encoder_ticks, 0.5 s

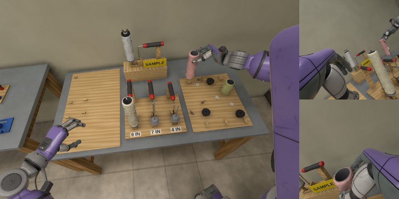R joints 90 68 -75 97 32 -33 123, 652 -315 283, 59 57 -57, 70 -71 0, 33, tips 15 13 124, 15 78 126, 6 44 65, -10 41 57. L joints 54 55 -5 77 115 -71 -53, 550 334 312, 27 -53 -81, -58 58 -57, 51, tips 15 -14 124, 24 -80 125, 6 -79 125, -10 -40 66. Torso joints 448. Base. Camera 212 189 861, 49 -24 -84, -51 -86 -6
3067,2817,1195,3151,2413,1673,3448,33,15,13,124,15,78,126,6,44,65,-10,41,57,2664,2670,1995,2930,3355,1243,1442,51,15,-14,124,24,-80,125,6,-79,125,-10,-40,66,448,0,0,2048

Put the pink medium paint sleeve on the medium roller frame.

3165,2818,1252,3409,2458,1382,3502,18,16,29,122,16,63,123,6,45,63,-11,42,56,2665,2670,1995,2930,3355,1244,1442,51,15,-14,124,24,-80,125,6,-79,125,-10,-40,66,448,0,0,2048
